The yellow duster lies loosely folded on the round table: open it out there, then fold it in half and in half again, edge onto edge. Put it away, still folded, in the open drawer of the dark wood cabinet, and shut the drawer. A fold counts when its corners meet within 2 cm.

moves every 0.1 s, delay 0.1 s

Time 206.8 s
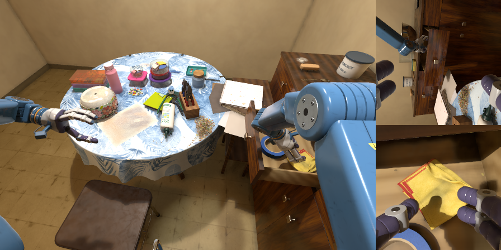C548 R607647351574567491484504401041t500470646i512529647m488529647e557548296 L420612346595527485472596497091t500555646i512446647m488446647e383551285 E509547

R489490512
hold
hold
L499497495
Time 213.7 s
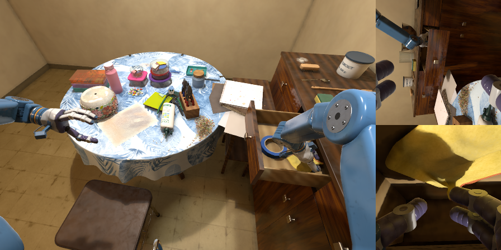C548 R625657343571570492508503600023t500479645i512519646m488519646e573550295 L419612346595527485472596497091t500555646i512446647m488446647e383551285 E509547

R477494510498491513500
R477494510498491513500
R479494509499492513500
R487496505500495508500
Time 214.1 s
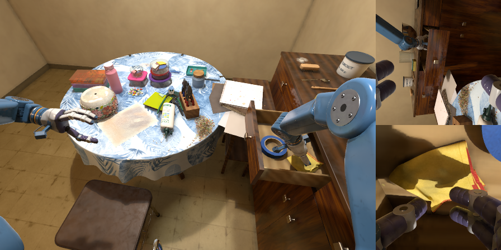C548 R615655348558582499494506600023t500479645i512519646m488519646e571544293 L419612346595527485472596497091t500555646i512446647m488446647e383551285 E509547

R496498500500498503500
hold
hold
hold
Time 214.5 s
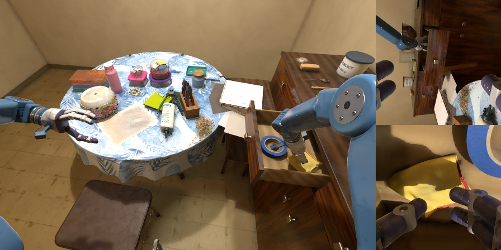C548 R613655349555583500492506600023t500479645i512519646m488519646e571543293 L419612346595527485472596497091t500555646i512446647m488446647e383551285 E509547

hold
hold
R501499496
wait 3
R501502496503501505500
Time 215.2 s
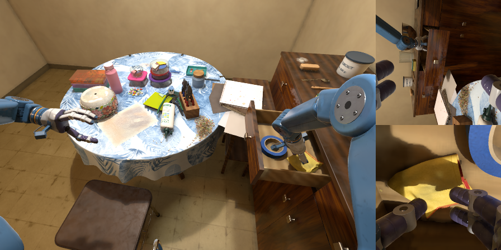C548 R614655349555583500492506600023t500479645i512519646m488519646e571543293 L419612346595527485472596497091t500555646i512446647m488446647e383551285 E509547

R503506494505502511500
R505508492507502514500
R505508492507502514500
R505508492507502514500
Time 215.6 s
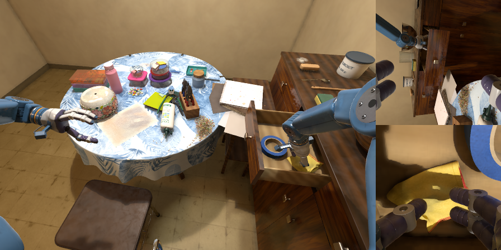C548 R614659347539592506495496600023t500479645i512519646m488519646e580541289 L419612346595527485472596497091t500555646i512446647m488446647e383551285 E509547

R504508492506502513500
R503507494504501508500
R502506495
R501506496
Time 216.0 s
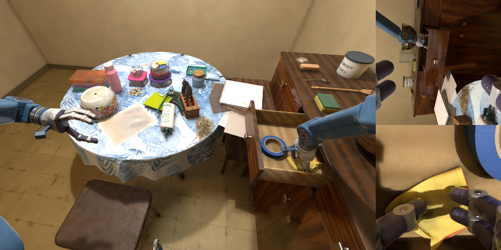C548 R615662346527596511497490599023t500479645i512519646m488519646e587541287 L419612346595528485472596497091t500555646i512446647m488446647e383551285 E509547

R500506496
hold
R500500496500500500500
R497499495t500499500
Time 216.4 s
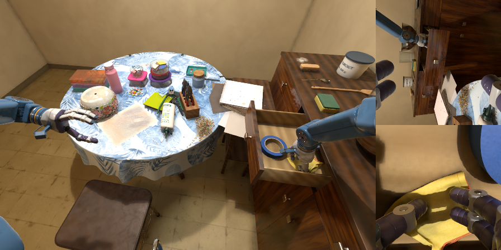C548 R615664346527596511497490599023t500479645i512519646m488519646e587543287 L419612346595527485472596497091t500555646i512446647m488446647e383551285 E509547

R494499494
R492499494
R492499494
R492499494
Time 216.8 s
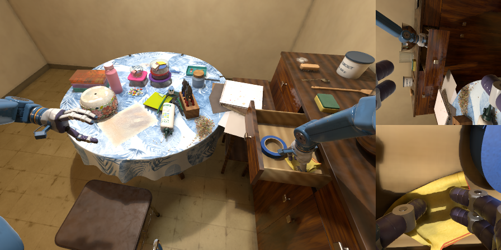C548 R612664346527596511497490599023t500479645i512519646m488519646e586542288 L419612346595527485472596497091t500555646i512446647m488446647e383551285 E509547

R492499494
R493500494
R493498495
R498489497500501498500t500499501
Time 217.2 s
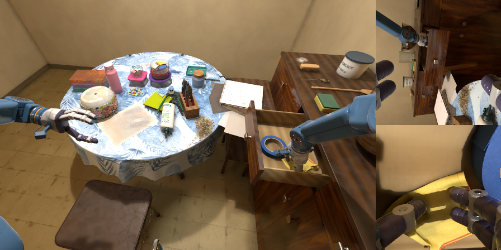C548 R608664345527596511497490599023t500479645i512519646m488519646e583541288 L419612346595527485472596497091t500555646i512446647m488446647e383551285 E509547

R504482500499501496500
R509483503497502491500
R513490504495504486500
R515495506495505482500t500501499
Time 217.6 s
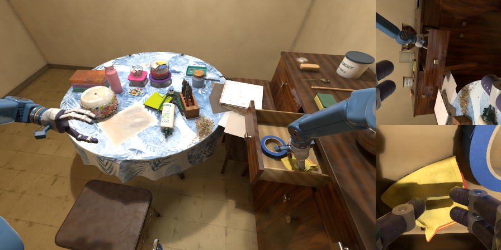C548 R611658347538592506499494600024t500478646i512519646m488519646e579540290 L419612347595528485472596497091t500555646i512446647m488446647e383551286 E509547

R517497507495505481500
R517497506495505481500
R517497506495505482500
R517497506494505482500
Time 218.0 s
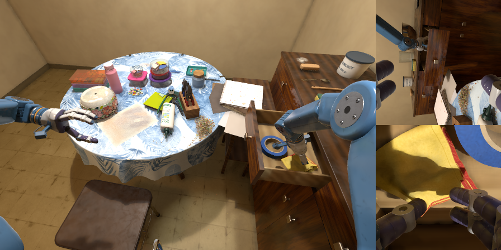C548 R619657351560580496506501600023t500479645i512519646m488519646e573549295 L419612346595528485472596497091t500555646i512446647m488446647e383551285 E509547

R516497505495505483500
R509497502497503489500
hold
hold
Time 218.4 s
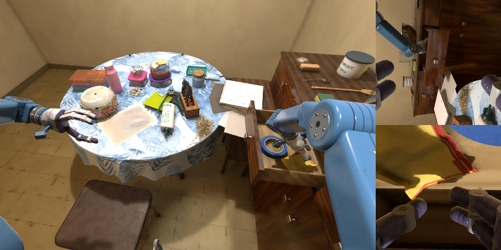C548 R623657352571569488511506599023t500479645i512519646m488519646e570559297 L419612346595527485472596496091t500555646i512446647m488446647e383551285 E509547

R501498496501499499500
R501498497
hold
hold
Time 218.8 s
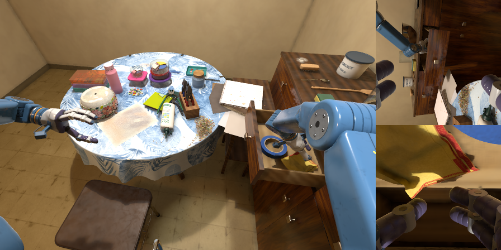C548 R624657353572569489510505599023t500479645i512519646m488519646e570558298 L419612346595527485472596497091t500555646i512446647m488446647e383551285 E509547

hold
hold
R500498497
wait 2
R505498488501501498500
R510497478502502497500t500503499i500498499m500498499
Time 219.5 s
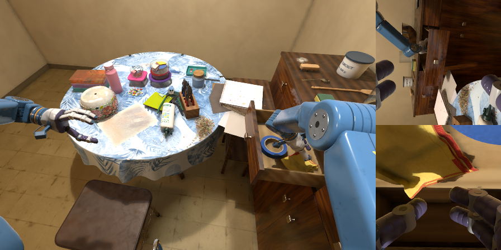C548 R624657353572568489511505599023t500479645i512519646m488520646e571558297 L419612346595527485472596497091t500555646i512446647m488446647e383551285 E509547

R512497474502502497500t500504500i500496500m500496500
R513497474502502497500t500503499i500497499m500498499
R513499476502503497500t500502501i500497501m500497501
R512500479502503497500t500501500i500499500m500499500
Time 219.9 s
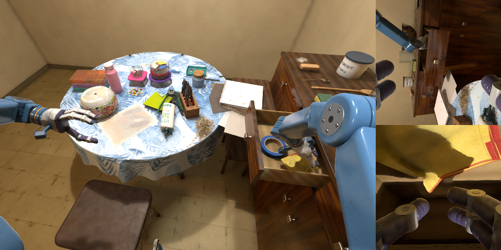C548 R629656343574566489514501599017t500482645i512517646m488517646e575553295 L419612346595527485472596497091t500555646i512446647m488446647e383551286 E509547

R510504483501501497500t500506498i500496499m500495499
R508506489t500501500i500499500m500499500
R506508492500500498500t500506498i500495498m500495498
R504507495t500499501i500500501m500500501
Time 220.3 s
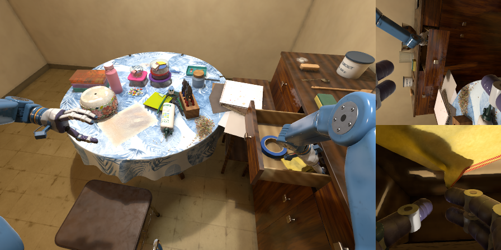C548 R633658338576564489515500599012t500485644i512514646m488514646e578554295 L419612346595527485472596497091t500555646i512446647m488446647e383551285 E509547

R502507496t500505499i500495499m500495499
R501506496t500499501i500501501m500501501
R500504496t500505499i500496499m500496499
R500500497500500500500t500497502i500502501m500502501
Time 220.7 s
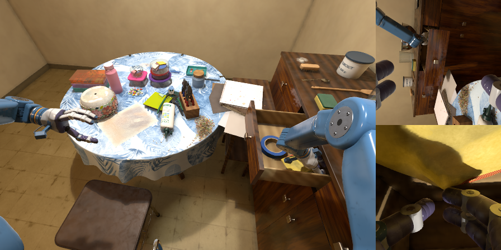C548 R634662337577563488515500599007t500488644i512512646m488512646e578557295 L419612346595527485472596497091t500555646i512446647m488446647e383551285 E509547

R502498499i500502501m500502501
R504498501
R504498502
R504498502t500499500
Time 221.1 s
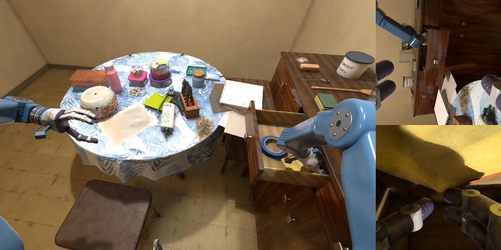C548 R634662338576563488515500599010t500486646i512513646m488513646e579558295 L419612346595527485472596497091t500555646i512446647m488446647e383551285 E509547

R504498502
R504499501
R502498500
hold
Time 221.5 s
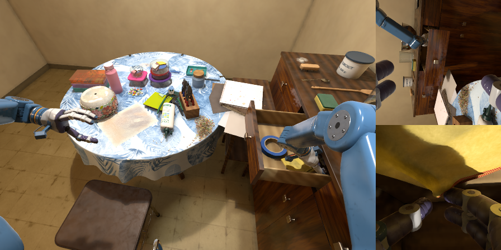C548 R636662340576564488515500599011t500485646i512514647m488514646e579559296 L419612346595527485472596497091t500555646i512446647m488446647e383551285 E509547

hold
hold
R499494498500500498500
R497490499500500497500
R493488503
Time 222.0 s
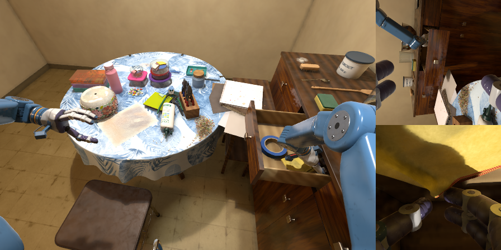C548 R635661341577562488515500599011t500485646i512514647m488514646e578558296 L419612346595528485472596497091t500555646i512446647m488446647e383551285 E509547

R490489507500502499500
R488491510501506501500
R487493509502511503500
R486495509503514505500
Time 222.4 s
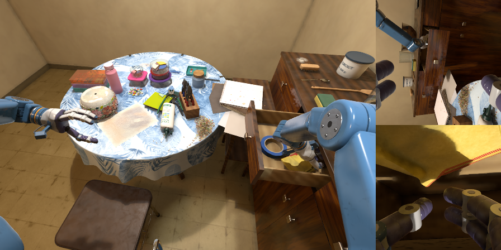C548 R631657345576563484521499598011t500485646i512514647m488514646e574560297 L420612346595527485472596497091t500555646i512446647m488446647e383551285 E509547

R485497506502516506500
R484499500500516506500
R484501496500515505500
R489502491499509503500
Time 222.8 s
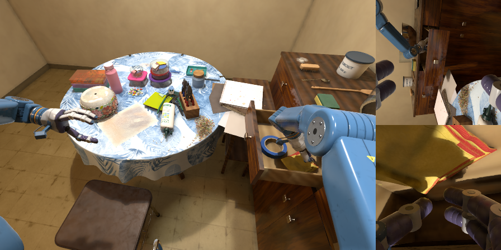C548 R625656350566569470543498590012t500485646i512514647m488514647e572568298 L419612346595528485472596497091t500555646i512446647m488446647e383551285 E509547

hold
R497504484497500501500
R498504484
hold
